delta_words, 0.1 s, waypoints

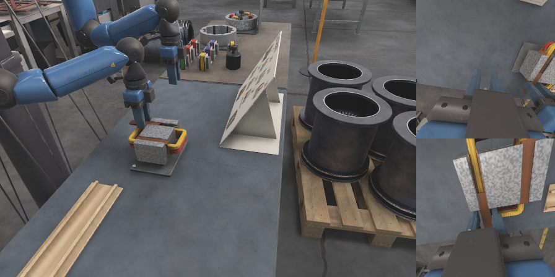R -218 484 749, 0 100 0, -25 0 -97, 29. L -128 416 912, 0 100 0, -24 0 -97, 25. Base. Camera 583, -2 60 80, 100 3 0

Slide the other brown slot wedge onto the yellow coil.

R left 35 away 9 tipaway 0 L right 0 tipaway 0 B500500500
